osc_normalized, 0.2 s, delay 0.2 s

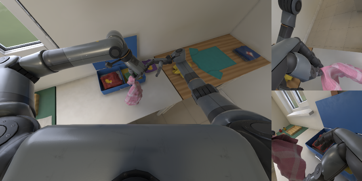R 535 -114 256, -70 52 -49, 59 80 1, 80, tips 17 -2 124, 28 95 125, 6 95 125, -17 95 121. L 425 -1 340, 9 3 -99, 34 94 6, 0, tips 15 -41 124, 24 -52 125, 6 -46 124, -13 -47 121. Base. Head 0 63. Camera 113 0 780, 45 0 -89, 0 -100 0

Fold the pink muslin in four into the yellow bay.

[0.005, 0.063, 0.036, -0.010, -0.021, 0.062, -0.67, 0.000, 0.000, 0.000, 0.000, 0.000, 0.000, 0.000, 0.000, 0.000, 0.000, 0.000, 0.000, -0.037, 0.016, 0.011, -0.001, -0.002, -0.013, 1.00, 0.000, 0.000, 0.000, 0.000, 0.000, 0.000, 0.000, 0.000, 0.000, 0.000, 0.000, 0.000, 0.000, 0.000, 0.000, 0.000, 0.000]
